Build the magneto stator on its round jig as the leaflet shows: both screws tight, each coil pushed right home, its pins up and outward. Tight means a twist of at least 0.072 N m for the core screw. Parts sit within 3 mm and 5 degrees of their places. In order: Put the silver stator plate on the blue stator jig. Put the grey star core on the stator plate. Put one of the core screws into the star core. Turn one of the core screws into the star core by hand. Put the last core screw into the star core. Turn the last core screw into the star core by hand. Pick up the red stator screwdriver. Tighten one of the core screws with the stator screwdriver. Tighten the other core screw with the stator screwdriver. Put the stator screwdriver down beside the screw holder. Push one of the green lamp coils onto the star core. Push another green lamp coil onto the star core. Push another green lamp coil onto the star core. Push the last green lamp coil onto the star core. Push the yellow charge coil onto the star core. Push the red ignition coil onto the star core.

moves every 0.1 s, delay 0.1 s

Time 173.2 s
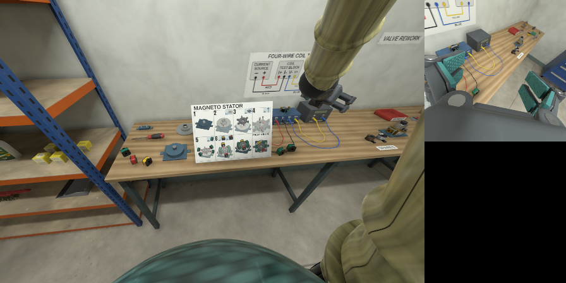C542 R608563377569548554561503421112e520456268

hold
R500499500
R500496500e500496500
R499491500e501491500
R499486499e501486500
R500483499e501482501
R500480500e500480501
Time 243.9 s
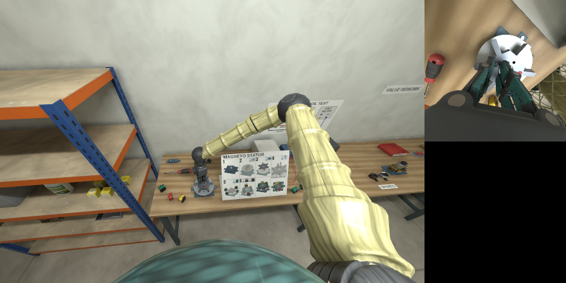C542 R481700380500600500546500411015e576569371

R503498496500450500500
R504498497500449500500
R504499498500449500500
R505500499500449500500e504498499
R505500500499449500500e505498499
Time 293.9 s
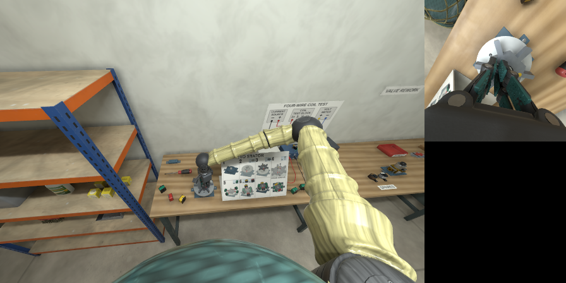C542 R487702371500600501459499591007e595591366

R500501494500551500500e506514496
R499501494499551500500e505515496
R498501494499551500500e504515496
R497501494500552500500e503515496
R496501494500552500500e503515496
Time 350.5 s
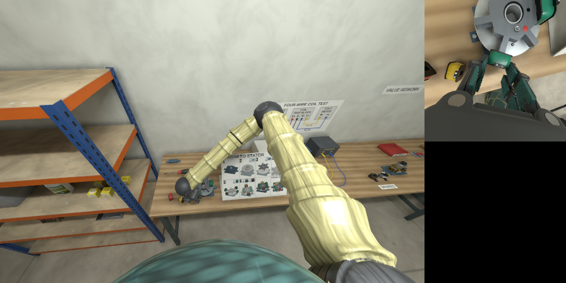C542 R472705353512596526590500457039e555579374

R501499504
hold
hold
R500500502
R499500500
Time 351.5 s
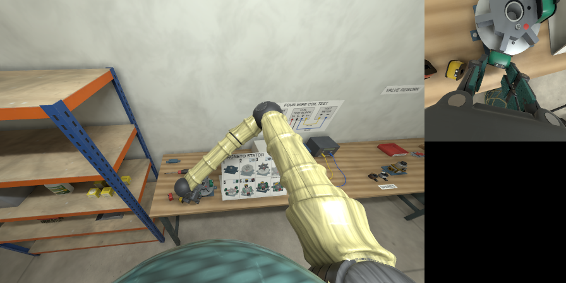C542 R472705352512596527590500457039e554579374

hold
R500500501
R501500502
R502500503500500499500
R502500504
R502500504
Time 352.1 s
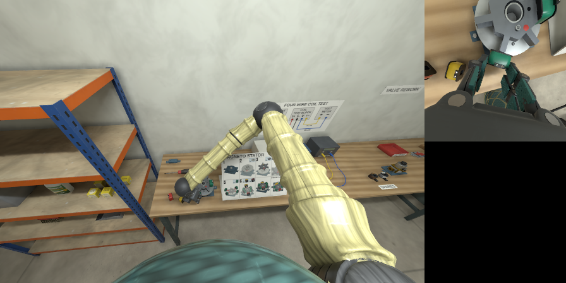C542 R472705352513596527590500457039e554579374

R502500504
hold
hold
R501500502
R500500500
R499500498
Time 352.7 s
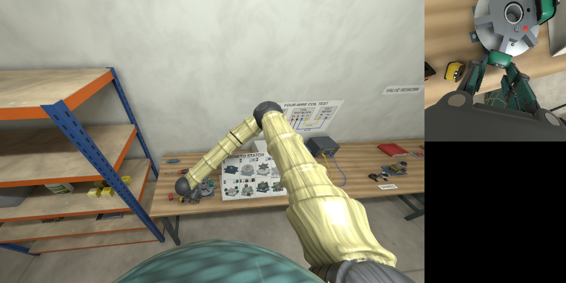C542 R473705353513596526590500457039e555578374

R498500496
hold
hold
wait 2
R500499501
R500498501
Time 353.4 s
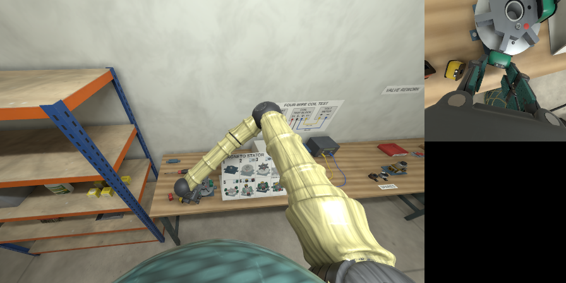C542 R472705352513595527590500457039e553579374

R501498503
R502499504
R502500504
R502500503
hold
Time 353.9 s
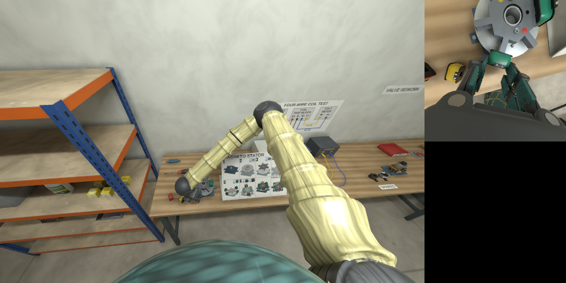C542 R473705353513595527590500457039e555578374

hold
hold
R500499501
R502500503
R504500507
R505500509
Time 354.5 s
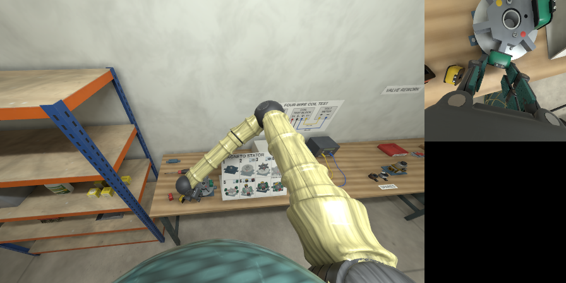C542 R474705355513595527590500457039e556578374

R505500510
R505500508
R503500505
R502500503
hold
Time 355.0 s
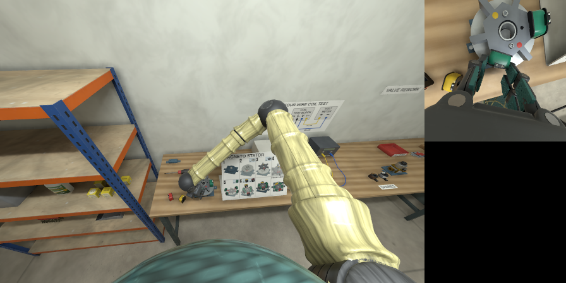C542 R476705359513596527591500458039e559577373

R501500502
hold
R502500502
hold
R501500501
R501500501500500500510
R500500501500500500507
R500500500
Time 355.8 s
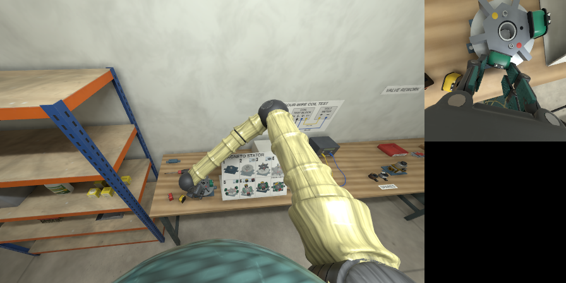C542 R476705359513596526591500458048e559577373

hold
hold
hold
hold
R500494500
R500486499
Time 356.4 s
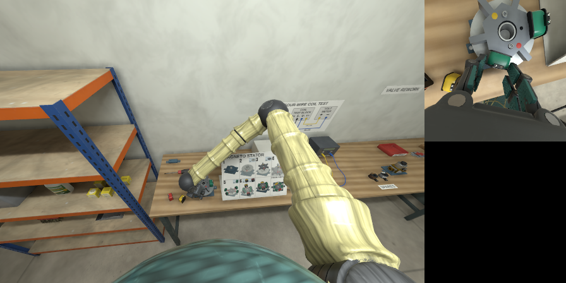C542 R476705359513596527591500458046e559577373

R502476498
R507471498500499500500
R520474499501497500500
R533481500501495500500
R545488501500494500500
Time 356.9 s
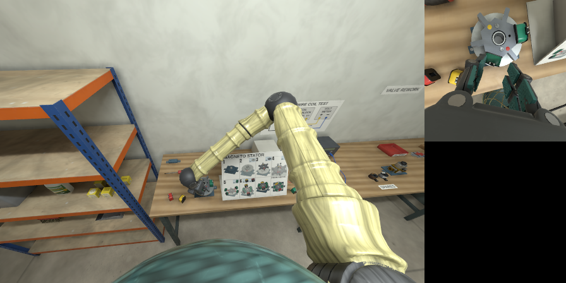C542 R480693358512595528592500460046e566567372

R551493501500493500500
R553494501501492500500
R552494501501492500503
R552494502501493501500
R553494502501493501500
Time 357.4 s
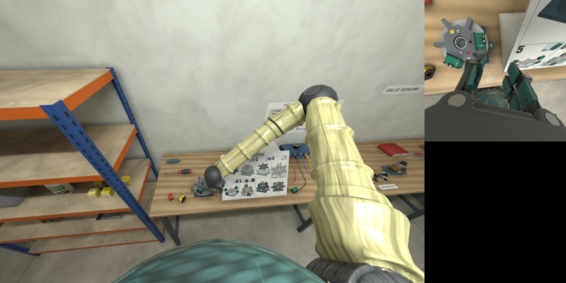C542 R507689359507595530596502473049e594559365

R553494502501492500500
R552494502501492499500
R552494501501493500500
R552494501502493500500
R553495502502492500500
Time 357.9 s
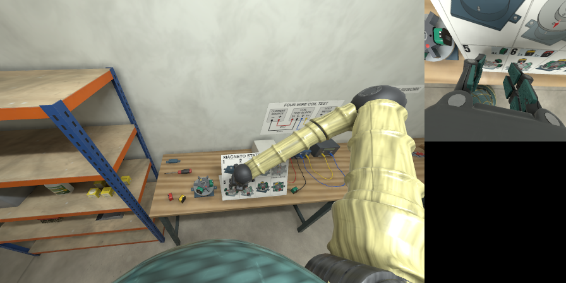C542 R536685360501594533599504487049e628554345

R553497503502492499500
R551501502502493499500
R549505502502493500503
R545507502502494500500
R540508501502495499500
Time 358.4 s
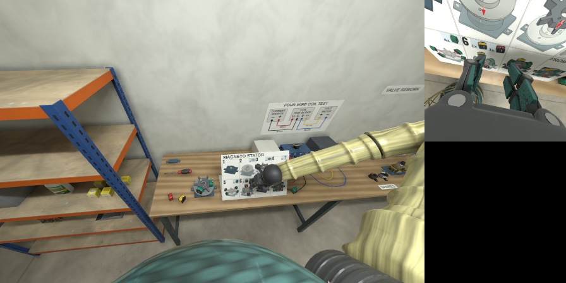C542 R565685361495593536600504502049e657555316

R536508501501495499500
R533508502501495499500e509490479
R533507501502496499500e497472495
R535506501502495499500e492466500
R542508502502494499500e496474493
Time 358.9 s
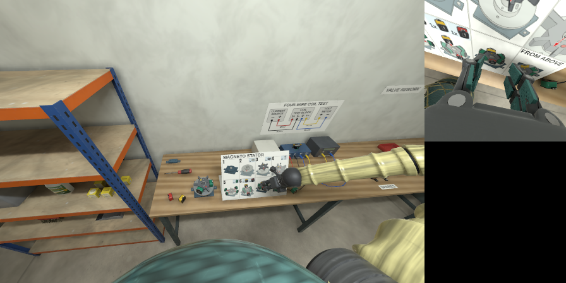C542 R585690362491592539599504512052e665553300

R549510501502494499500
R552511501502493500500
R552511502502492500500
R551511502502493499500
R551511502503493498500
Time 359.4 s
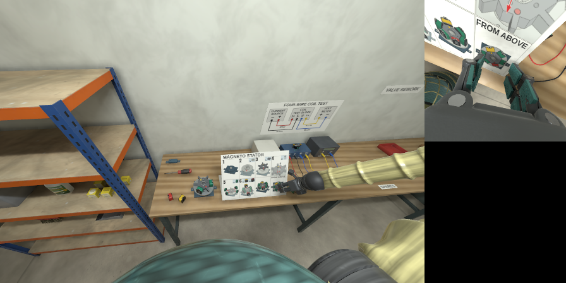C542 R611695363486590541597503526052e665542293

R549510501503493499500
R544509501503494499503
R532507501502496499500
R518504501501498499500
R508501501
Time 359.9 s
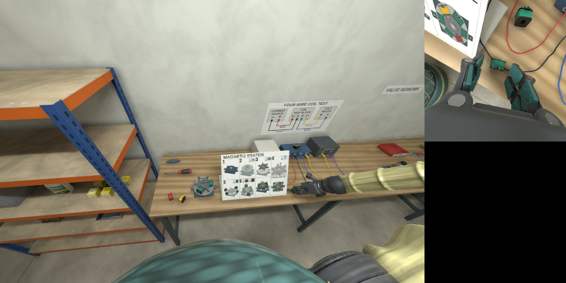C542 R635701364482588543593501537055e669545285

hold
hold
hold
hold
hold
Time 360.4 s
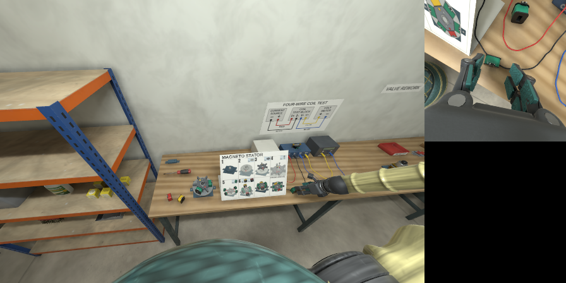C543 R635702363482588544593500538055e666545284

hold
hold
hold
hold
hold
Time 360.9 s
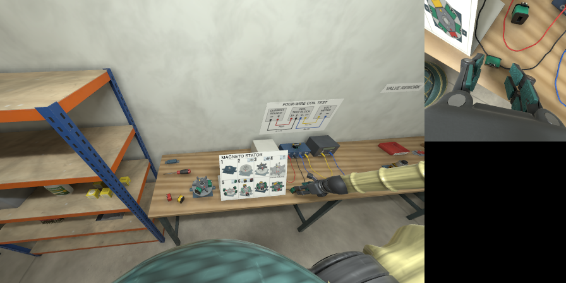C543 R634701363482588544593500538055e665544283

R498501499
hold
hold
hold
R499504500
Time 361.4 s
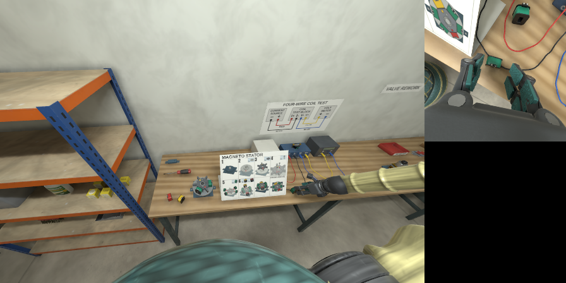C543 R634701363483588544593500538055e667544284

R498508499500500500497
R497515499
R497520499
R498522499
R500520500
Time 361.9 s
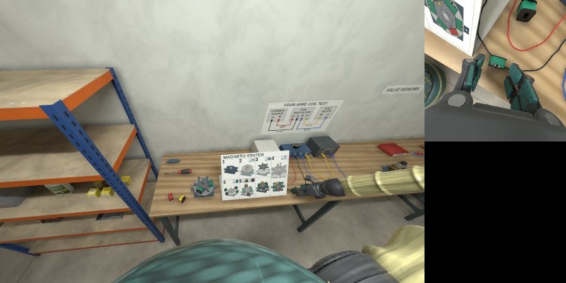C542 R636707363483588543593500538052e671551285

R501515500
R500509500
R498503500
hold
hold
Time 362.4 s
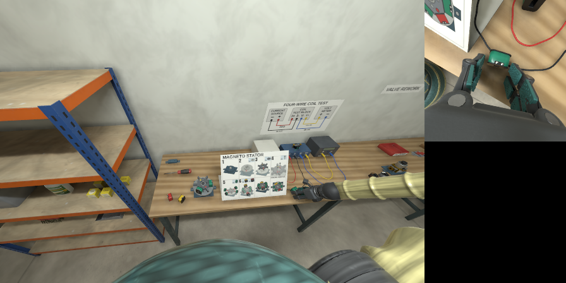C542 R634715363482588543593500537052e671558284

R497497499500500500460
R497498499500500500460
R497498499500500500460
R497499499500500500461
hold
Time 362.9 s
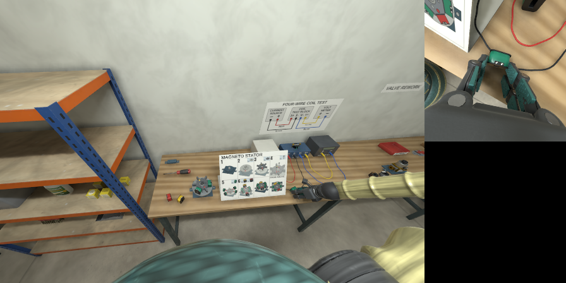C543 R632714362482588543593501537039e668557284

hold
hold
hold
hold
hold
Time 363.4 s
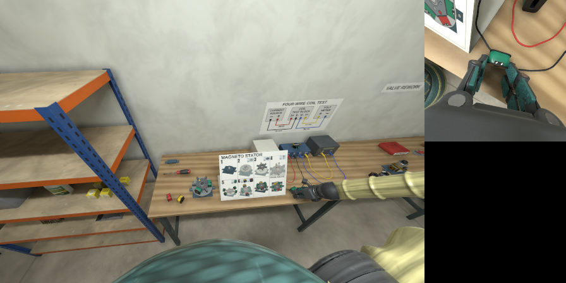C543 R631714362482588543593501537039e668557284

hold
hold
hold
R501501500
hold
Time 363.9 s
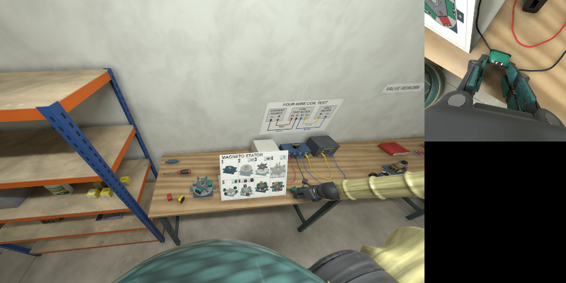C543 R632714363482588543593500537039e669557284

hold
hold
R501495500
R501488500
R500476500500499499500
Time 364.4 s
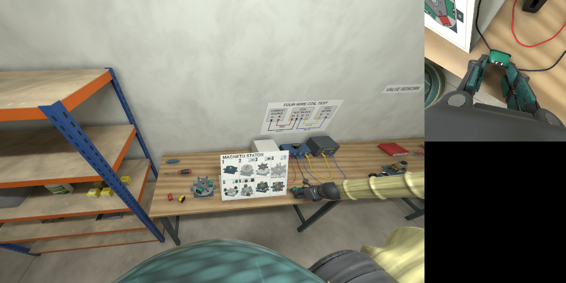C542 R635713363482588543593500537039e671557284

R498465498499497497500
R495455498498492494500
R491451497497486492500
R488450496496483490500
R487451495496482489500
